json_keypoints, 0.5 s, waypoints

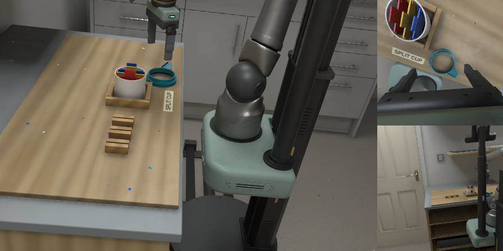R 296 -6 122, 0 0 -100, 46 -89 0, 104. Camera 267 1041 569, -6 -83 -55, -99 0 12
{"arm": {"points": [296.1, -5.8, 241.5, 268.1, 49.1, 121.4, 324.7, -60.7, 121.6]}}

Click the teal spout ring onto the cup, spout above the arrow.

{"arm": {"points": [282.7, -22.0, 193.0, 243.9, 26.0, 73.0, 322.2, -69.5, 73.0]}}
